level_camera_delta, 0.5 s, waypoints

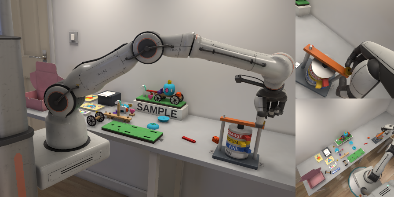R 460 359 915, 2 100 4, 43 -5 90, 18, tips 25 39 155, 25 96 156, 9 62 105, -14 57 94, -30 56 85. Base. Camera 532, 1 28 96, 100 -5 0

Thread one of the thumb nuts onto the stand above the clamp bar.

R538501503499501500499t500499500i499496500m500501500l500500500 B500500499
